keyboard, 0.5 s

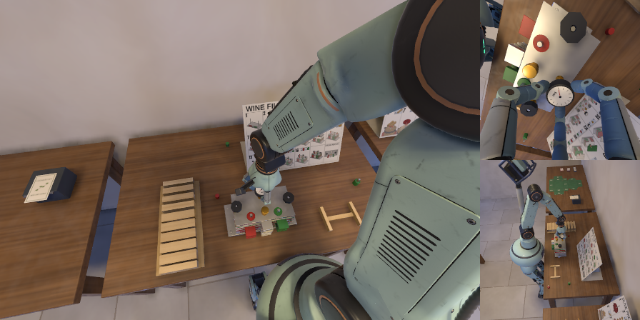R 69 585 276, 0 100 1, -17 -1 99, 38, tips 0 -26 146, 22 14 146, -24 14 146. Base. Head -10 56. Camera 754, 0 83 56, 100 0 0

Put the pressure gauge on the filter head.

> a1 f10 s1 x15
